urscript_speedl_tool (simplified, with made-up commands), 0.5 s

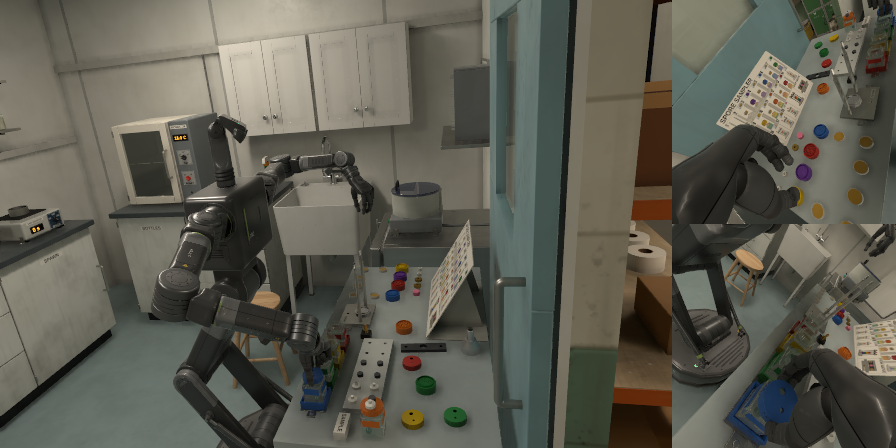R -144 775 1067, -1 100 0, 11 0 99, 47, tips 15 15 124, 24 77 125, 6 76 125, -10 40 62, -21 39 56. L 47 564 1828, 0 100 0, -60 0 80, 27, tips 15 -26 125, 24 -67 125, 6 -68 125, -10 -40 66, -21 -39 60. Base. Camera 867, -3 32 95, 99 10 0

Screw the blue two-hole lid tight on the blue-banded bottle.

right: speedl(in_tool([0.000, -0.003, 0.001, 0.00, 0.00, 1.57]), a=5)
right: rq_move(170)
right: set_thumb([0.000, 0.000, 0.000])
right: set_index([0.000, 0.000, 0.000])
right: set_middle([0.000, 0.000, 0.000])
right: set_ring([0.000, 0.000, -0.006])
right: set_little([-0.001, 0.001, -0.004])
left: speedl(in_tool([0.001, 0.001, 0.000, 0.00, 0.00, 0.00]), a=5)
left: rq_move(183)
left: set_thumb([0.000, 0.000, 0.000])
left: set_index([0.000, 0.000, 0.000])
left: set_middle([0.000, 0.000, 0.000])
left: set_ring([0.000, 0.000, 0.000])
left: set_little([0.000, 0.000, 0.000])
set_base([0.000, 0.000, 0.000])
